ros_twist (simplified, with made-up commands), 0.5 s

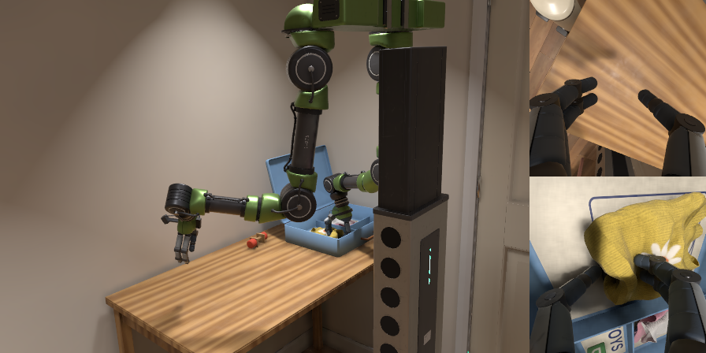R 387 -321 38, 29 0 -96, 96 0 29, 45, tips 0 -30 146, 12 28 146, -12 36 146. L 435 426 200, 19 -3 -98, 50 -86 12, 52, tips 0 35 145, 12 -34 146, -12 -34 146. Base. Camera -731 1243 782, 68 -69 -24, -72 -69 -5

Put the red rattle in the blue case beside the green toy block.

right_twist: {linear: {x: -0.003, y: 0.000, z: 0.004}, angular: {x: -0.01, y: 0.13, z: 0.00}}
right_gripper: {position: 0.058}
right_thumb: {thumb_x: 0.000, thumb_y: -0.012, thumb_z: 0.000}
right_index: {index_x: 0.000, index_y: 0.013, index_z: 0.000}
right_middle: {middle_x: 0.000, middle_y: 0.004, middle_z: 0.000}
left_twist: {linear: {x: 0.000, y: 0.000, z: 0.000}, angular: {x: 0.00, y: 0.00, z: 0.00}}
left_gripper: {position: 0.053}
left_thumb: {thumb_x: 0.000, thumb_y: 0.000, thumb_z: 0.000}
left_index: {index_x: 0.000, index_y: 0.000, index_z: 0.000}
left_middle: {middle_x: 0.000, middle_y: 0.000, middle_z: 0.000}
cmd_vel: {linear: {x: 0.000, y: 0.000}, angular: {z: 0.000}}
